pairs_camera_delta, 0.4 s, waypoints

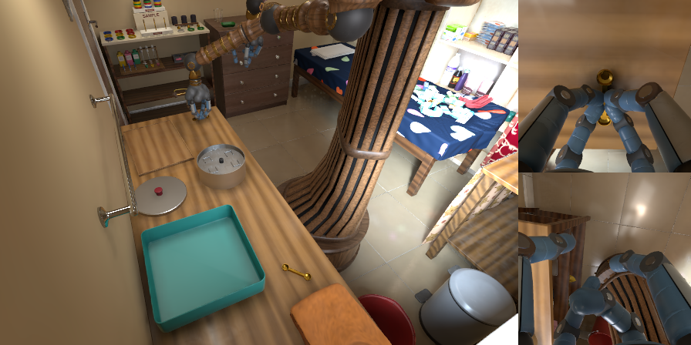R -62 -597 1516, -15 71 69, 97 24 -4, 19, tips 0 -64 179, 23 0 179, 0 -26 113, -22 -1 179. L -312 -301 1484, -1 74 67, -95 -22 23, 4, tips 0 12 175, 11 -2 176, 2 -12 176, -11 3 175. Base. Camera 798, 1 -74 -67

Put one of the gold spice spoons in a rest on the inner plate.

R: position x=+0 y=+0 z=+0 rotation rx=+0.1 ry=+0.0 rz=+0.0 grip=-1 thumb thumb_x=+0 thumb_y=+0 thumb_z=+0 index index_x=+0 index_y=+0 index_z=+0 middle middle_x=+0 middle_y=+0 middle_z=+0 ring ring_x=+0 ring_y=+0 ring_z=+0 | L: position x=+2 y=-39 z=-39 rotation rx=-0.1 ry=+0.7 rz=+0.4 grip=-4 thumb thumb_x=+0 thumb_y=-16 thumb_z=-11 index index_x=-28 index_y=+2 index_z=-21 middle middle_x=-3 middle_y=+28 middle_z=-20 ring ring_x=+27 ring_y=-3 ring_z=-20 | base forward=+0 left=+0 turn_left=+0.0
